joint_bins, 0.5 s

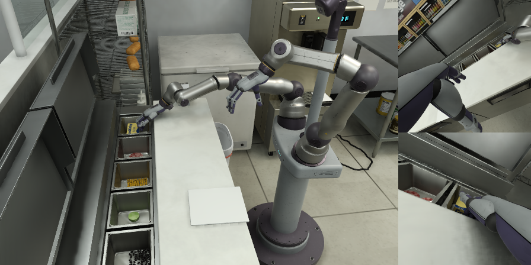R joints -18 75 37 -34 34 38, 796 -21 57, 8 21 -98, 100 -3 8, 0, tips 70 106 88, 27 98 126, 5 102 133, -16 96 128. L joints -31 -12 112 -45 65 51, 375 272 370, 0 0 -100, -98 -21 0, 106, tips 17 12 136, 28 -115 137, 6 -116 138, -18 -116 134. Camera 593 1391 1008, -3 -82 -56, -100 3 0

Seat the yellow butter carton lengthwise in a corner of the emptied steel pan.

129 134 119 123 123 129 0 128 128 128 128 128 128 128 128 128 128 128 128 128 128 128 128 128 128 255 128 128 128 128 128 128 128 128 128 128 128 128
